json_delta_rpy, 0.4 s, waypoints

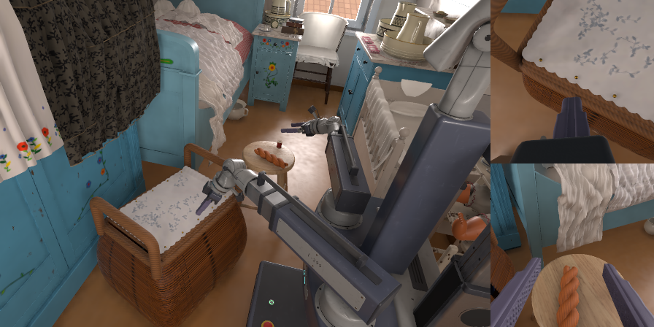R 273 -683 688, 78 -44 -45, -49 -87 0, 74. L 530 -132 585, 46 8 -88, 15 -99 -1, 0. Camera 273 638 1404, 11 -80 -59, -97 -21 9

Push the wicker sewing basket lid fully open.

{"right": {"position": {"x": 0.1, "y": 0.4, "z": -89.1}, "rotation": {"roll": 0.5, "pitch": 0.9, "yaw": 0.0}}, "left": {"position": {"x": 0.8, "y": -0.4, "z": -86.7}, "rotation": {"roll": -0.4, "pitch": 0.8, "yaw": 0.0}}}
